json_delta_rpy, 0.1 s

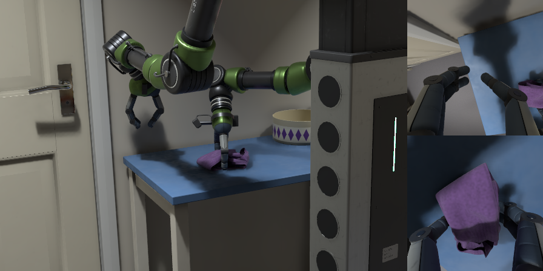R 439 13 16, 0 0 -100, 88 -48 0, 63, tips 0 -39 145, 12 40 146, -12 41 146. L 607 177 126, 19 -2 -98, -47 -88 -8, 20, tips 0 19 146, 12 -18 147, -12 -18 147. Camera -1026 970 528, 83 -51 -24, -53 -85 -3

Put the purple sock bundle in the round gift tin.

{"right": {"grip": 0.35, "thumb": {"thumb_x": 0.0, "thumb_y": 1.0, "thumb_z": 0.0}, "index": {"index_x": 0.0, "index_y": -1.1, "index_z": 0.0}, "middle": {"middle_x": 0.0, "middle_y": -1.1, "middle_z": 0.0}}}
